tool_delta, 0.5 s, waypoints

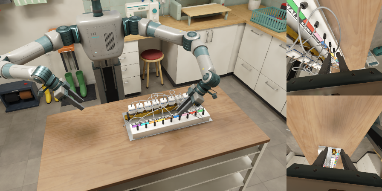R -381 729 872, 49 86 14, -26 0 97, 53. L 167 820 881, -58 81 -2, 1 -2 -100, 26. Base. Camera 949, -3 62 79, 100 5 0

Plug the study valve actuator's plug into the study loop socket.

R500500500500500500500 L445502376500500500500 B500500500
